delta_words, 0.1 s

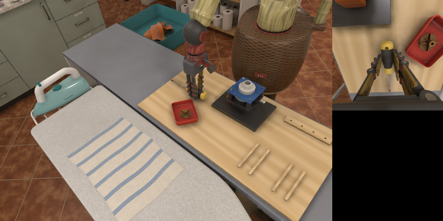R 47 711 720, 0 100 1, -72 1 -70, 31. Camera 747, -9 75 66, 99 12 0

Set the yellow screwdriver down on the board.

R right 2 near 1 tipaway 0 close 3
